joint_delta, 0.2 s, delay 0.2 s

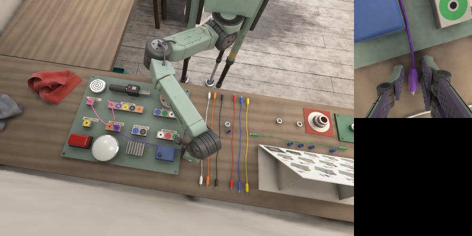R joints 52 105 -90 90 -79 96 146, 764 -91 22, -4 -13 -99, -95 32 0, 23. Torso joints 566. Base. Camera 893 -151 772, -35 -1 -94, -12 99 4

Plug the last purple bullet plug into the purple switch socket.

R500500500500501501500486 B500500500
